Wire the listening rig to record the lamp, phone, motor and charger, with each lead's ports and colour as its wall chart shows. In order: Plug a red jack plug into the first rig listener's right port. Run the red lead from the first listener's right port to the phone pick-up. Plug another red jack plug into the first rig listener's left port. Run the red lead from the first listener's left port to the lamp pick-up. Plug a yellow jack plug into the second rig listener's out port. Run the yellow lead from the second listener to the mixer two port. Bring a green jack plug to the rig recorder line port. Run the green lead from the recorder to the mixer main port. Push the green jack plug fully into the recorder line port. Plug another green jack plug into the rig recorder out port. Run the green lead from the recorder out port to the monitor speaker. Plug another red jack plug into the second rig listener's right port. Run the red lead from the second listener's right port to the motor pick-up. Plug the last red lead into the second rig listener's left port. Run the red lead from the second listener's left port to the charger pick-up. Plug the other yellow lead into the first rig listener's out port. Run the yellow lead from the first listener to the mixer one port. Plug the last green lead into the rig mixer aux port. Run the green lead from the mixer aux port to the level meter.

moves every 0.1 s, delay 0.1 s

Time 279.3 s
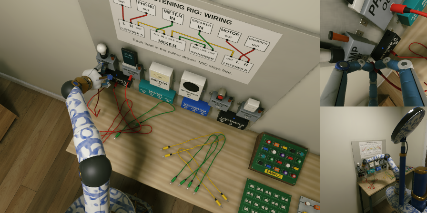C568 R442763396528570566473572436007t500491630i512504633m489505632e455700281

Ri482497486
Rm517496487
Rt500499502
Ri483497486m516496487
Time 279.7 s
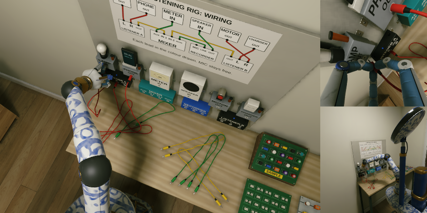C568 R442763396528570566473572436007t500490631i512504633m489505632e455700281

Ri483497487m516497488
hold
Ri483498487m515497488
R499499503502503499500m515497489
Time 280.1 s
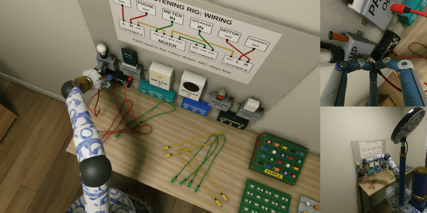C568 R442763396528570566473572436008t500489632i512504633m489506632e455700281

R498498506505505498500t500499500i484498488
R498499506504504498500
R501499504
R502500504i483498487m516497488
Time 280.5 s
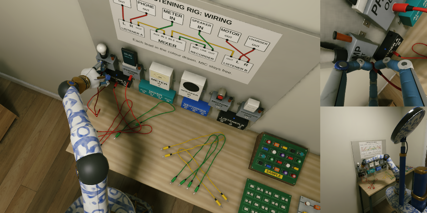C568 R441762398533566568471575441008t500488632i512504632m489506632e452701282

R502500504t500501500
R501500503
R501499503
R501499502504500499500m516496488
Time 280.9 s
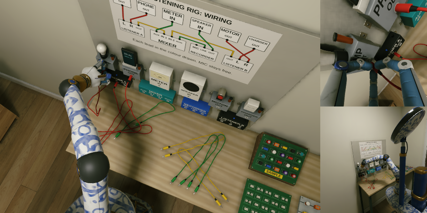C568 R442762399533566568471575441008t500489631i512505632m489506632e452702284

R501500502509500497500t500500501
R500500501511500496500
R500500501510500496500
R501500501507500497500
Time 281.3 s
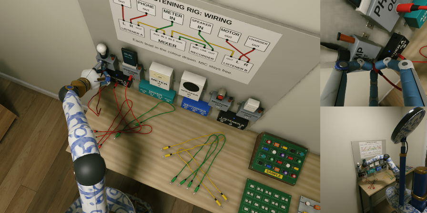C568 R442762400536555575475583451009t500489632i512505632m489507632e450701282

R501500501
hold
hold
hold
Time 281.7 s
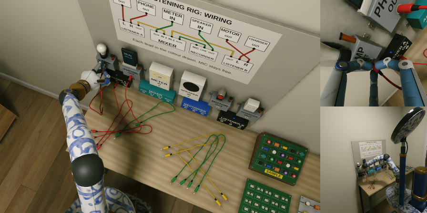C568 R442762400537551578477586454009t500489632i512505632m489507632e449700281

hold
R501500499497504501500
R500500498495507502500
R499500497494508503500t500501500m515495488
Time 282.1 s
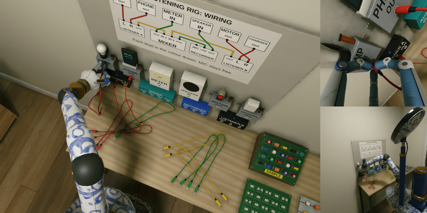C568 R442762399539554575474584453009t500489632i512505632m489507632e449701282

R499499496494507502500
R500500499496504501500
R501500502i482498488
R502500504
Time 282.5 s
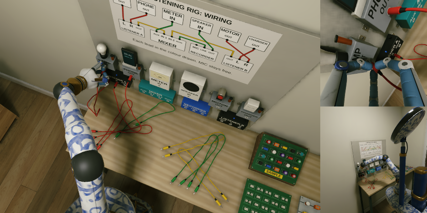C568 R442762398543560568468580450009t500489632i512505632m489507632e448703285

R502500504
R502500503
R502499503501500500500
R502500503505500499500
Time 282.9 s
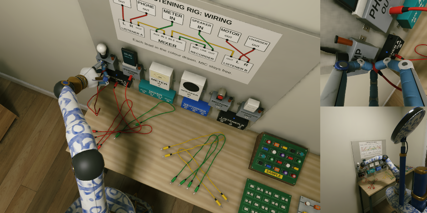C568 R442762399543560567468580450009t500489632i512505632m489507632e448703286

R501500503509500497500
R501500502511500495500
R502500502510500495500
R502500502506500498500
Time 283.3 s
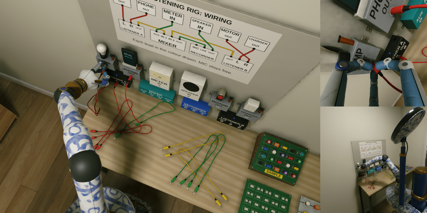C568 R442762400546548574472587460009t500489632i512506632m489507632e446703285

hold
R502499502501500500500
hold
hold
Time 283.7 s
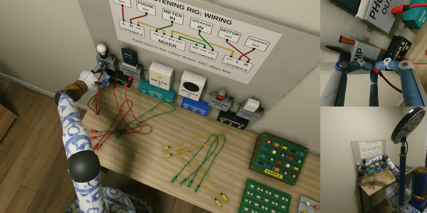C568 R443762400546545576473589463009t500489631i512506632m489507632e446702284

hold
hold
R501499497498502499500
R501498493495503499500
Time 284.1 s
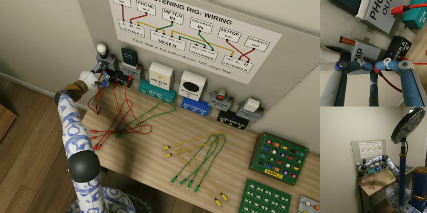C568 R443762400547545576473589463009t500489632i512506632m489507632e446702284

hold
R501499500
R502500504
R502500504
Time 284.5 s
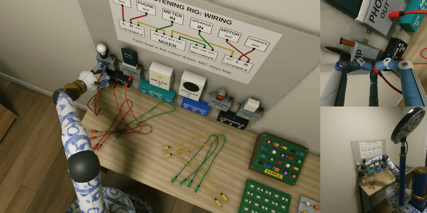C568 R443761399549548573473588460009t500489632i512506632m489507632e445702284

R501499503
R501499503
hold
hold
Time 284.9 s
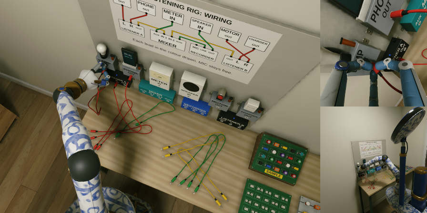C568 R443761400549548573473588460009t500489632i511506632m489507632e445703285

hold
hold
hold
hold
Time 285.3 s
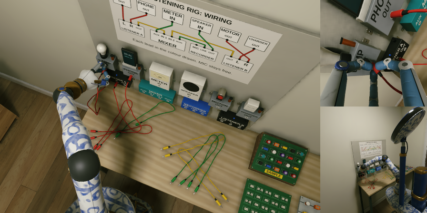C568 R443761400549548573473588460009t500489632i511506632m489507632e445703285

R503499502502495499500
R503497502504491499500
R504496502
R503498503501498500500i484495488m517495488
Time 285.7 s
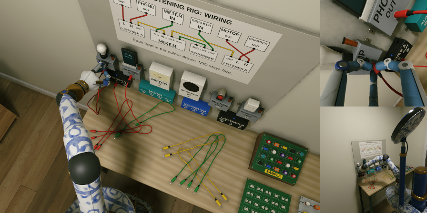C568 R444761400544545578476589461009t500489632i511507632m488507632e447701283

R502501504500499500500
R503502503
R503501504m517496488
hold
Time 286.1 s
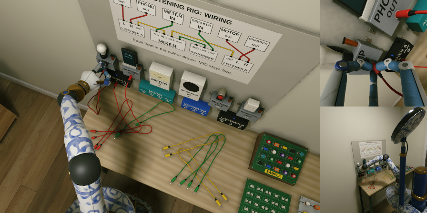C568 R444761400543545578477589461009t500489631i511508632m488507632e447701282

Ri485493488
hold
hold
R502498502500497500500
R502497501500495499500
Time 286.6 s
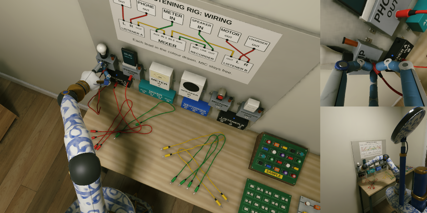C568 R444761400543545578477589461009t500489631i511508632m488507632e447701282

R502499501i485493487
R502501503
R501501504
R500499504
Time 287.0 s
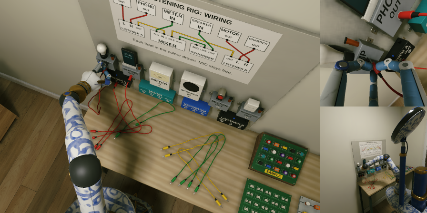C568 R444760400540545580479589460009t500489631i511508632m488507632e448700281

R501498504
R503497503i485492488
R504498502
R504500502
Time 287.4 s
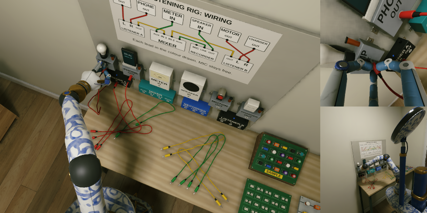C568 R444760400540545580479589460009t500489631i511508631m489507631e448700281

R503501503m517497489
R502501504
hold
R502501504
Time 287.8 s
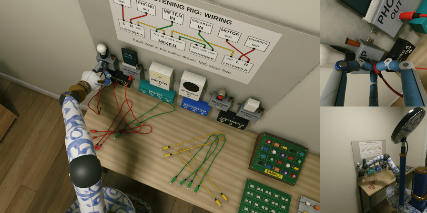C568 R444760400540545580479589460009t500489631i512508631m489507631e448700281

hold
hold
R500500498
R498500493501500500500
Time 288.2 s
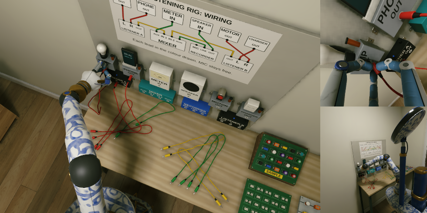C568 R444760400540545580479589460009t500489631i511508631m489507631e448700281

R496500490i484492488
R495499489
hold
R499500498i483494487
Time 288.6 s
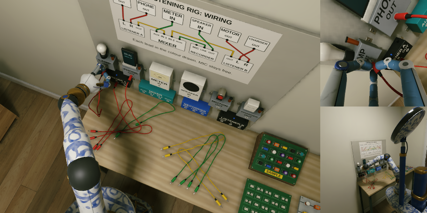C568 R443760396540544581479590461009t500488632i513506632m490506631e447698278

hold
hold
hold
hold
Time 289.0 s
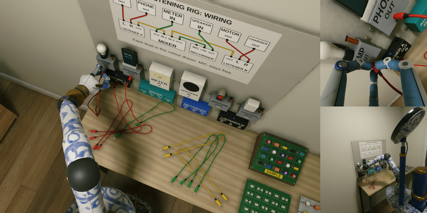C568 R442760396540544581479590461009t500488632i513505632m490506631e447698278

hold
Rm515497490
hold
hold
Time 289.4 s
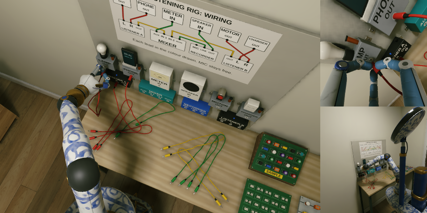C568 R442760396540544581479590461009t500488632i513505632m490506631e447698278

hold
R496513495497502502500
R492529489493505504500
R489540485491509507500
R488546483490514510500
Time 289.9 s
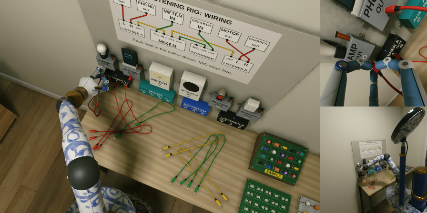C568 R441766394541549577475587458009t500488632i513505632m490506631e446699279

R487548482489519512500e495519527
R487549483489522513500t500502499
R487550483489524513500m514497490
R487550483489524512500i482496487
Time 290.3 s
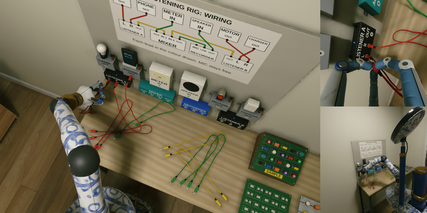C568 R435787385549567556449574456009t500488632i513505632m490506631e444707290

R489545485489520510500t500507494i485494491m512492492
R492541488490517507500
R494534492493512504500
R498527497495507502500t500505497
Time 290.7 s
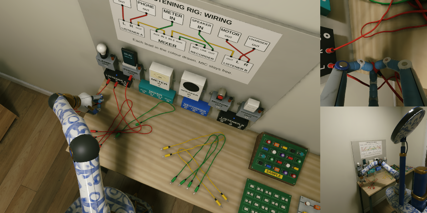C568 R430808378552581528427559465007t500490629i512504633m489505632e440719302

R505519501
R511513505t500504499m514494490
R512508505500500501500
R510505504
